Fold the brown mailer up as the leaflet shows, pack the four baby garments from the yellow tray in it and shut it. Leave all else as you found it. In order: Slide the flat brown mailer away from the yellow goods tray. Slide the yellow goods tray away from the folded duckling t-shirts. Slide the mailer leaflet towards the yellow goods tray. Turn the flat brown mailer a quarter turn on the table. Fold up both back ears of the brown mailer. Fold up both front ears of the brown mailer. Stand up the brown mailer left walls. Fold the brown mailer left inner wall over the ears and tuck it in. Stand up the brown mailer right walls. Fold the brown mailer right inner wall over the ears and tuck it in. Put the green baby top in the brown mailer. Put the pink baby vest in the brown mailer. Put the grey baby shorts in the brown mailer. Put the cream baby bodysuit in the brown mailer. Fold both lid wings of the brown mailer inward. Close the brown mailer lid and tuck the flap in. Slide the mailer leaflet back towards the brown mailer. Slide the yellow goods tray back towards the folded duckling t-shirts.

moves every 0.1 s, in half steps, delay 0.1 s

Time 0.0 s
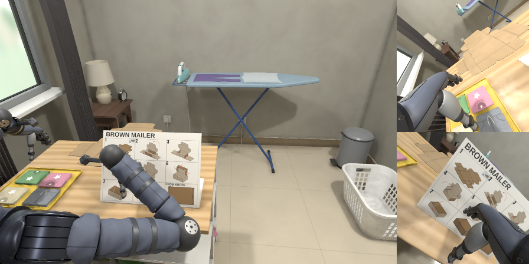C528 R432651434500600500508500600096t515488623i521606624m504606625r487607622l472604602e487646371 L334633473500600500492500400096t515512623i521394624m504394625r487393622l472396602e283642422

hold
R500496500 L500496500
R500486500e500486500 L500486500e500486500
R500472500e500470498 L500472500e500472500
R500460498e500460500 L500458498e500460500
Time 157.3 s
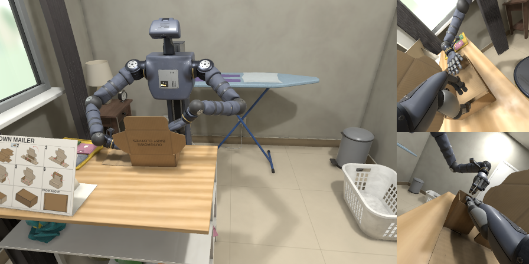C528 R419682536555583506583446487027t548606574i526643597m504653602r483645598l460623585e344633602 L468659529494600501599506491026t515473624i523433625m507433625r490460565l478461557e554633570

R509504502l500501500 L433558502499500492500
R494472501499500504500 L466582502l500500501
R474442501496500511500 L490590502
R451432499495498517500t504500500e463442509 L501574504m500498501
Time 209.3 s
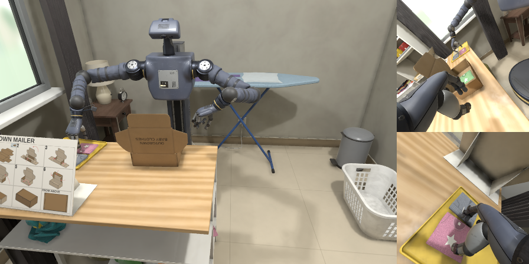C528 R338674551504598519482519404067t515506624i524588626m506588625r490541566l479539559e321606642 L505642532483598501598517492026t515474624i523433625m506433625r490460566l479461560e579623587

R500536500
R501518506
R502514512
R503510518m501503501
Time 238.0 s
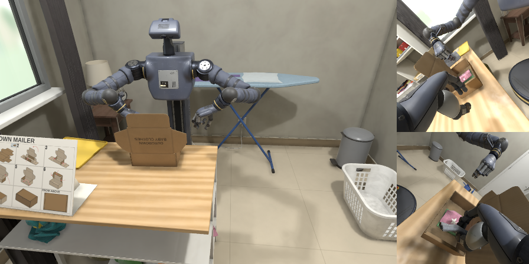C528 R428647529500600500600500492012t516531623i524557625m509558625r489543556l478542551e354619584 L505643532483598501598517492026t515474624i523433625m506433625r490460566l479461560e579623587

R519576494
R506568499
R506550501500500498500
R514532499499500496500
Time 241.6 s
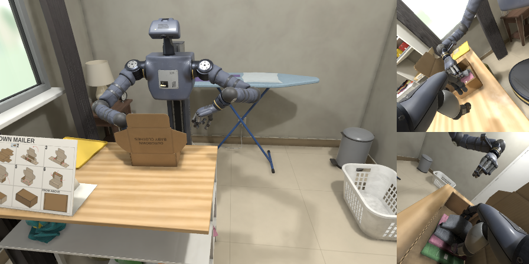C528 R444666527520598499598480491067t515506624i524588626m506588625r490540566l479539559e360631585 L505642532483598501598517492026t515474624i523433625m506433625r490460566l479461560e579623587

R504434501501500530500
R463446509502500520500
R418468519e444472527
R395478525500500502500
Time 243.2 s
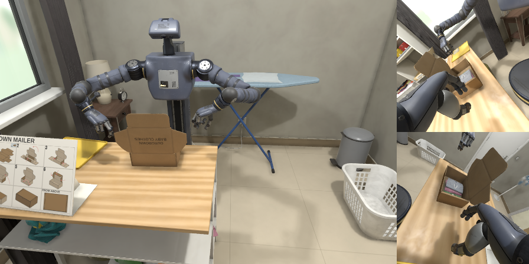C528 R376649536499600504587503451067t515506624i524588626m506588625r490540566l479539559e328613617 L505642532483598501598517492026t515474624i523433625m506433625r490460566l479461560e579623587

R422506496505536503500
R420508496505536503500
R422508498503538504500e488482533
R420506498503538504500
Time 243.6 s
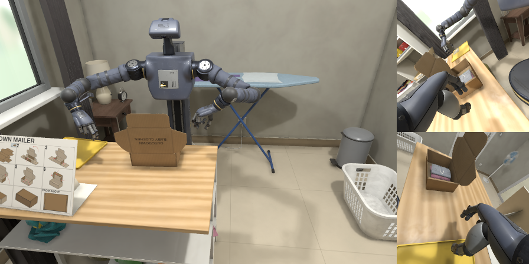C528 R356651535499600508567507426067t515506624i524588626m506588625r490540566l479539559e324609626 L505642532483598501598517492026t515474624i523433625m506433625r490460566l479461560e579623587

R420504498503538504500
R422506496503538504500
R422508496503536504500
R422506498502536502500
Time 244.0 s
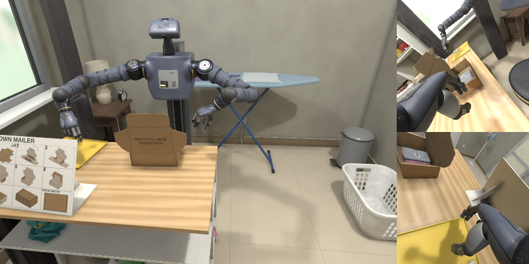C528 R339652535499599511543510410067t515506624i524588626m506588625r490540566l479539559e323607629 L505642532483598501598517492026t515474624i523433625m506433625r490460566l479461560e579623587

R420506498502538502500
R420506498503538504500
R422506498503538504500
R422506496503536504500
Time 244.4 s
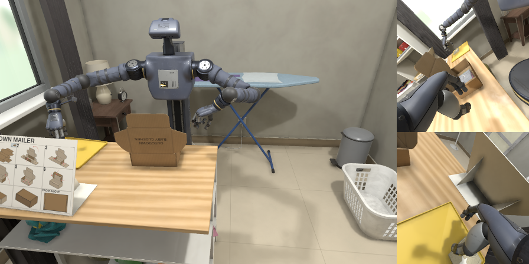C528 R321654535501599513515512402067t515506624i524588626m506588625r490540566l479539559e322607630 L505642532483598501598517492026t515474624i523433625m506433625r490460566l479461560e579623587

R422508496503536504500
R422514498503538504500
R424524498503536504500
R441552499503528504500e505508483
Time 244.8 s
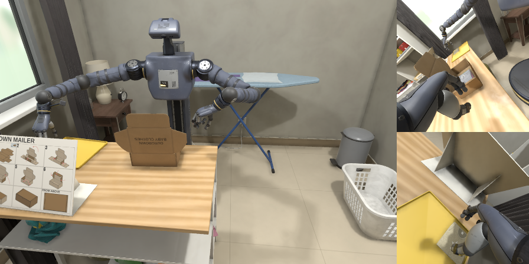C528 R304656534504599514487515402067t515506624i524588626m506588625r490540566l479539559e323608627 L505642532483598501598517492026t515474624i523433625m506433625r490460566l479461560e579623587

R461572499502518502500
R482552499500508502500
hold
hold
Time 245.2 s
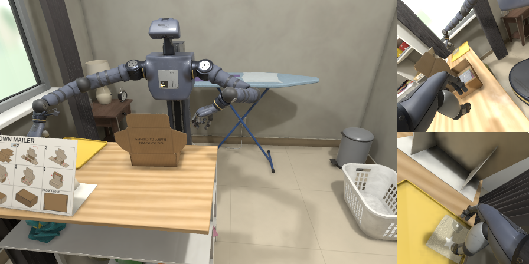C528 R297668534504599515476516404067t515506624i524588626m506588625r490540566l479539559e324610625 L504642532483598501598517492026t515474624i523433625m506433625r490460566l479461560e579623587

hold
hold
hold
R498532502506500499500
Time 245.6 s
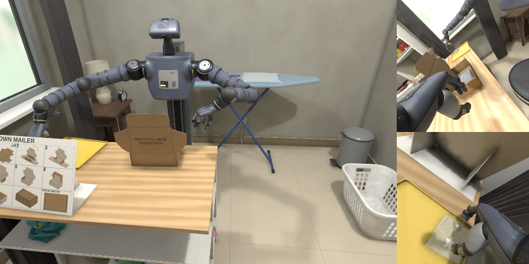C528 R297667534504599515476516404067t515506624i524588626m506588625r490540566l479539559e324610625 L505642532483598501598517492026t515474624i523433625m506433625r490460566l479461560e579623587

R497558505510500498500
R499556504508500499500
R498536502
R501518506
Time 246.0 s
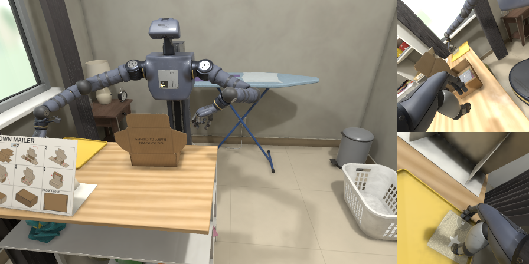C528 R296677535505598520476521405067t515506624i524588626m506588625r490540566l479539559e326613622 L504643532483598501598517492026t515474624i523433625m506433625r490460566l479461560e579623587

R504510511500500500500m500500501
R506510519
R504504524m500500501
R503496518
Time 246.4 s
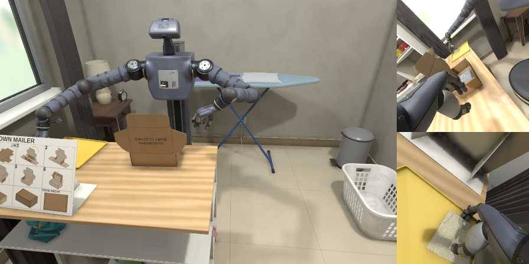C528 R297679537505598519476520405068t515506624i524589625m506588625r490540566l479539559e325614624 L505642532483598501598517492026t515474624i523433625m506433625r490460566l479461560e579623587

R501486506i499498500
R501468504
R501456508
R503468508
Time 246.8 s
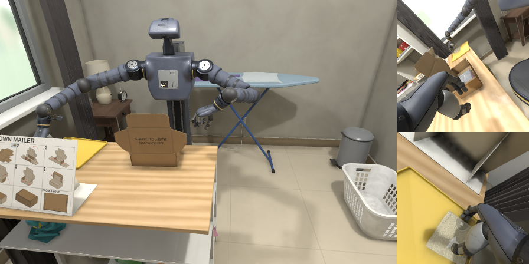C528 R298673539505598520476520405067t515506624i523587625m506588626r490540566l479539559e324611628 L505643532483598501598517492026t515474624i523433625m506433625r490460566l479461560e579623587

R501488504
Ri501500500
hold
hold
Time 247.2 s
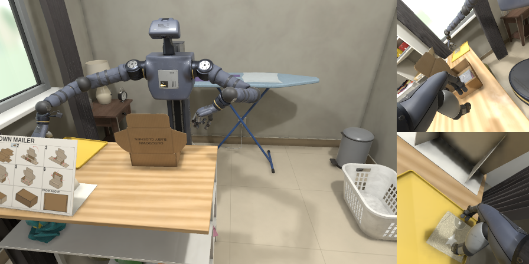C528 R298671540505598520476521405067t515506624i524587625m506588626r490540566l479539559e323611629 L504642532483598501598517492026t515474624i523433625m506433625r490460566l479461560e579623587

hold
R503514504498500500500
R503528508496502501500
R501526506500502500500
R498516500504500499500
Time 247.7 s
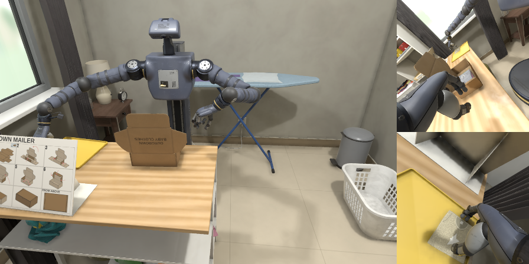C528 R298675541505598519475519405067t515506624i524587625m506588626r490540566l479539559e323612630 L505642532483598501598517492026t515474624i523433625m506433625r490460566l479461560e579623587

R499510496
R499510496498500500500
R500512498492500501500
R498512500488500502500
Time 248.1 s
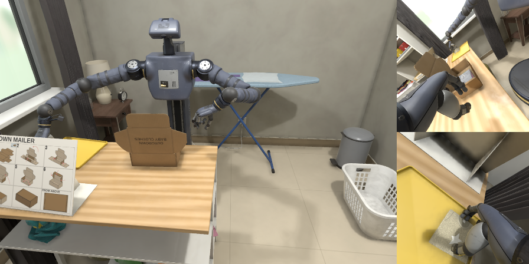C528 R298677540505598519475519405067t515506624i524587625m506588626r490540566l479539559e324612629 L505643532483598501598517492026t515474624i523433625m506433625r490460566l479461560e579623587

R500512502486500503500m500500499
R500512500489500504500i499501500
R500512498496500503500
R500510498504500499500
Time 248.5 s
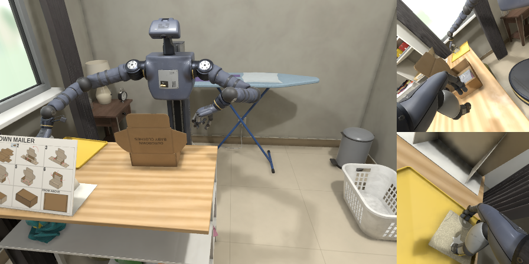C528 R298679539502600509475509404067t515506624i524587625m506588625r490540566l479539559e323612633 L505642532483598501598517492026t515474624i523433625m506433625r490460566l479461560e579623587

R500508498
R500508498504500499500m500500501
R498508500504500499500
R498506500t501502500
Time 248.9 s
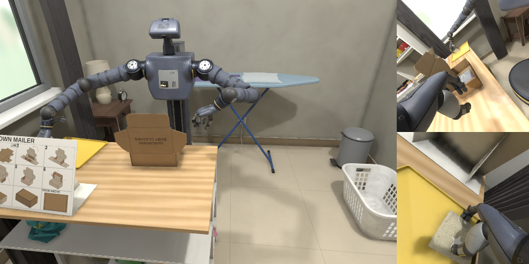C528 R298679539503599512475512404069t515504624i523588625m506588625r490540566l479539559e323613631 L505642532483598501598517492026t515474624i523433625m506433625r490460566l479461560e579623587

Ri501499500
Rt501503500
Rt500506500i500496500m500496500
R501504504498500500500i500495500m500495500
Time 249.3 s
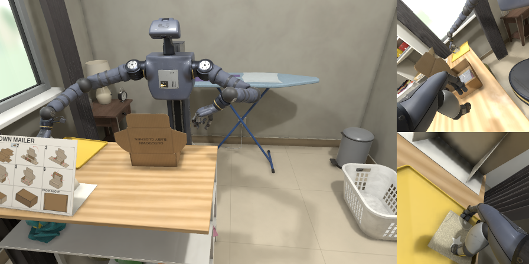C528 R298679539503599512475512404068t515505624i524587625m507587625r490540566l479539559e323613631 L505642532483598501598517492026t515474624i523433625m506433625r490460566l479461560e579623587

R501504506496500501500t500506500i500495500
R501504506496500501500t500506500i500495500m500495500
R501504506t500506500i500495500m500495500
R501506506t500506500i500495500m500495500
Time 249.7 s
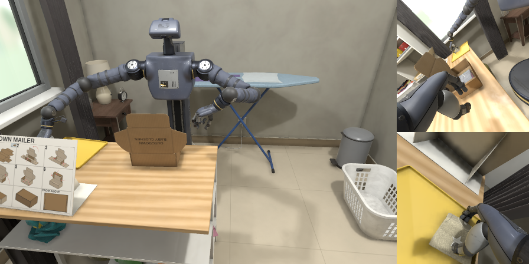C528 R298679540503599510475510404057t515509624i524581625m507581625r490540566l479539559e323612633 L505642532483598501598517492026t515474624i523433625m506433625r490460566l479461560e579623587

R501506506500500500500t500506500i500495500m500495500
R501506506502500500500t500506500i500495500m500495500
R501506506t500506501i500495500m500495500
R501506506502500500500i500495500m500495500
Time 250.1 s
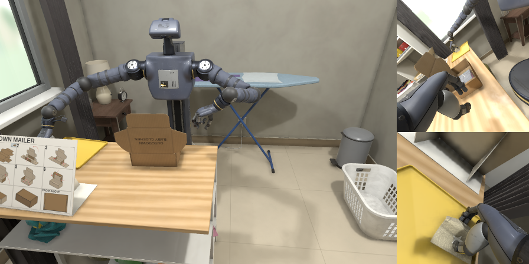C528 R298679541503599511475512404047t514513624i524575625m506575625r490540566l479539559e323612634 L505642532483598501598517492026t515474624i523433625m506433625r490460566l479461560e579623587

R499506506502500500500t501505500i500495500m500495500
R499506506502500500500t501505500i500495500m500495500
R501506506504500499500t501505500i500495500m500495500
R501506506504500499500t500505500i500495500m500495500
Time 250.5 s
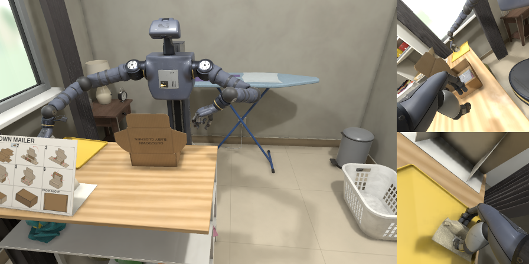C528 R299679542504599514475514404036t515518624i524569625m506569625r490540566l479539559e323612634 L505642532483598501598517492026t515474624i523433625m506433625r490460566l479461560e579623587

R501504506504500499500t500505500i500495500m500495500
R501504508504500499500t500505500i500494500m500495500
R499504506506500499500t500505500i500494500m500494500
R499502506t501505500i500494500m500494500
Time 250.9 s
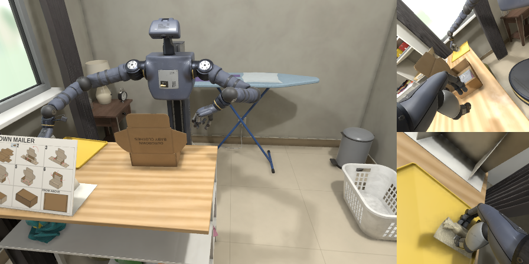C528 R299679543505598517475518405024t515523624i524562626m506562626r490540566l479539559e323612633 L505642532483598501598517492026t515474624i523433625m506433625r490460566l479461560e579623587

R501500506504500499500t500505500i500494500m500494500
R501500506504500499500t500501500i500494500m500494500
R501498506504500499500t500507498i499496498m500496498
Rt502520494i498492496m499492495r500500498l500500498
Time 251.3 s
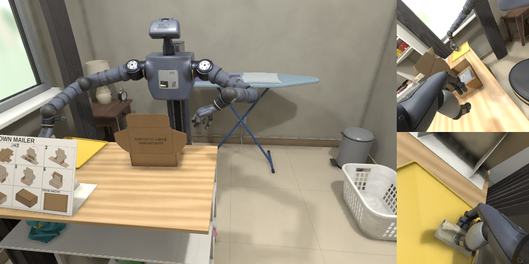C528 R299679545505598520475521405018t515524625i524557626m507557626r490540566l479539559e323611633 L505642532483598501598517492026t515474624i523433625m506433625r490460566l479461560e579623587

Rt503532488i497488494m499488492r500500497
R500498500t504532488i497486494m499487492l501500497
Ri497484494m499485493r500500497
Rm498485493r500500497l501501498
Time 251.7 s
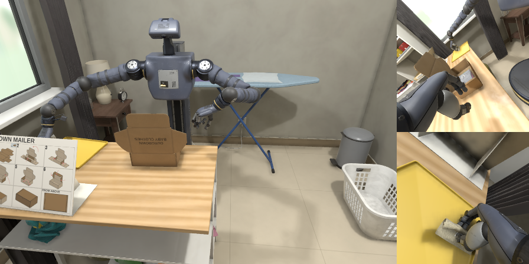C528 R299678545505598520475521405011t515531623i523557625m508557625r490540563l479539556e323611634 L505642532483598501598517492026t515474624i523433625m506433625r490460566l479461560e579623587

Rt503527490i497484493m497485492r500500497l500500498
R500498500r500500497l500500498
hold
Rr500501497l500501498
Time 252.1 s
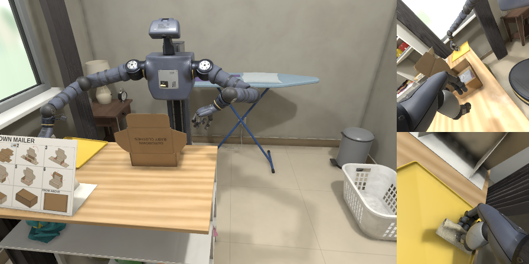C528 R299678545505598520475521405010t514531623i523556625m503556625r490540559l479540554e323611634 L505642532483598501598517492026t515474624i523433625m506433625r490460566l479461560e579623587

hold
R500496500
R500486500i497484493r499501499l500501498
R500466500
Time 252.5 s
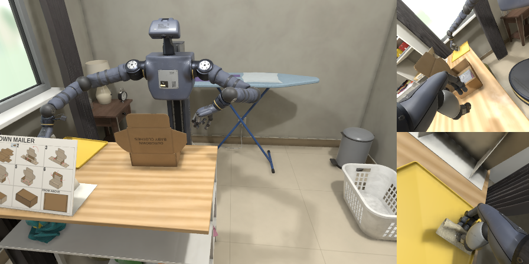C528 R299677545505598520475521405010t514531623i523556625m503556625r490541557l479541552e322611634 L505642532483598501598517492026t515474624i523433625m506433625r490460566l479461560e579623587

R500444500
R500424500r500501499
R500410498e494468503
R500426500e496474501
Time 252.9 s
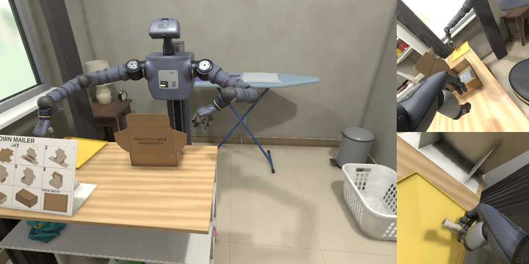C528 R299662545505598520475521405010t514531623i523556625m503556625r490542556l478541551e321606635 L505643532483598501598517492026t515474624i523433625m506433625r490460566l479461560e579623587

R500464500
R500494500t503527490r500501500
hold
hold
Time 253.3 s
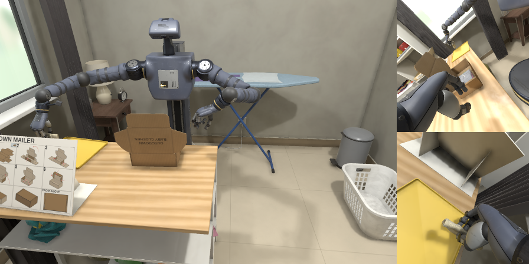C528 R299657545505598520475521405010t514531623i523556625m503556625r490543556l478541551e321605635 L504642532483598501598517492026t515474624i523433625m506433625r490460566l479461560e579623587

R510458500500496500500
R522422498500490498500
R544432498498480498500
R566462496497470496500t502527490m503485492
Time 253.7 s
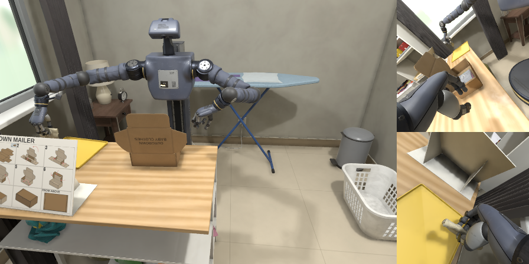C528 R304646544504598520483520404010t514531623i523556625m502556625r490543556l478541551e321602635 L505642532483598501598517492026t515474624i523433625m506433625r490460566l479461560e579623587

R574482495497464496500
R574492495495462497500
R574498495495464497500m495487493
R574500495495464497500
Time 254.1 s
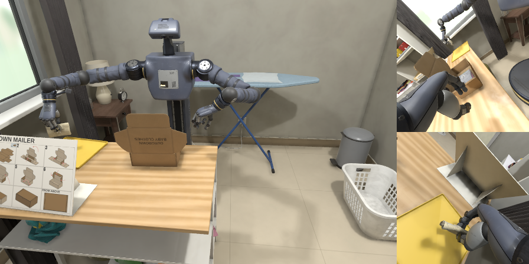C528 R318643543501598518507518402010t514531623i523555625m510556625r490543556l478541551e321602636 L504642532483598501598517492026t515474624i523433625m506433625r490460566l479461560e579623587

R576502494497464494500
R576500494497464494500t504527489m499485491
R574500495495464497500
R575500497495464497500
